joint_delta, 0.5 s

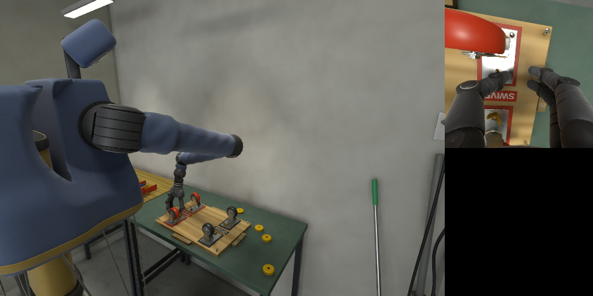R joints 75 4 -109 90 -66 -5 80, 568 187 53, -17 8 -98, -8 99 9, 34, tips 0 -29 177, 15 28 178, -15 28 178. Torso joints 929. Base. Camera -248 -880 826, 75 61 -26, 63 -78 -1

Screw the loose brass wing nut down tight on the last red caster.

R529506450567513401404502t500498500i500500500m500499500 B501500500
